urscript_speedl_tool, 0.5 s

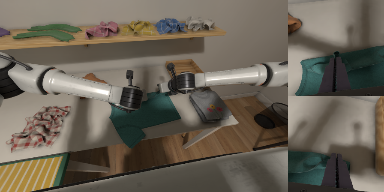R 114 448 423, -16 78 60, 97 0 25, 3. L -78 420 333, -16 77 62, 97 0 25, 3. Base. Head -9 51. Camera 1283, 0 78 63, 100 0 0

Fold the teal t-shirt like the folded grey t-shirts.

speedl(in_tool([-0.030, 0.000, 0.003, 0.00, 0.09, 0.00]), a=5) # right
rq_move(253) # right
speedl(in_tool([-0.060, 0.000, 0.007, 0.01, 0.06, 0.01]), a=5) # left
rq_move(253) # left
set_base([0.000, 0.000, 0.000])
set_head([0.00, 0.00])
